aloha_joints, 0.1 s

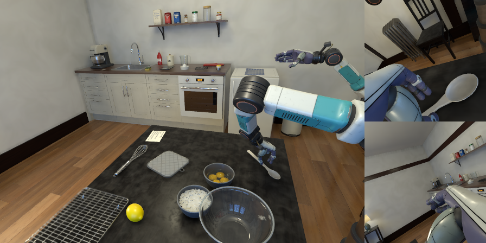R joints 64 44 -28 110 -116 47 -107, 603 -96 1235, 26 91 -32, 93 -15 33, 93, tips 15 -10 122, 21 103 119, 4 105 123, -13 105 119, -28 101 98. L joints -66 141 30 105 -20 29 79, 425 146 782, -1 0 -100, 20 98 0, 32, tips 15 -24 122, 24 -71 123, 6 -71 123, -9 -31 78, -18 -32 70. Torso joints 350. Camera -133 853 1418, 82 -37 -43, -44 -90 -6
[-1.147, 2.465, 0.522, 1.825, -0.348, 0.510, 1.376, 0.35, 0.015, -0.024, 0.122, 0.024, -0.071, 0.123, 0.006, -0.071, 0.123, -0.009, -0.031, 0.078, -0.018, -0.032, 0.070, 1.122, 0.762, -0.495, 1.923, -2.018, 0.818, -1.861, 1.00, 0.015, -0.010, 0.122, 0.021, 0.103, 0.119, 0.004, 0.105, 0.123, -0.013, 0.105, 0.119, -0.028, 0.101, 0.098, 0.350]

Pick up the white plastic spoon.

[-1.124, 2.490, 0.485, 1.829, -0.274, 0.501, 1.316, 0.35, 0.015, -0.024, 0.122, 0.024, -0.071, 0.123, 0.007, -0.071, 0.123, -0.009, -0.031, 0.078, -0.018, -0.032, 0.071, 1.143, 0.781, -0.523, 1.923, -2.013, 0.799, -1.844, 1.00, 0.015, -0.010, 0.122, 0.021, 0.103, 0.119, 0.004, 0.105, 0.123, -0.013, 0.105, 0.119, -0.028, 0.101, 0.098, 0.347]
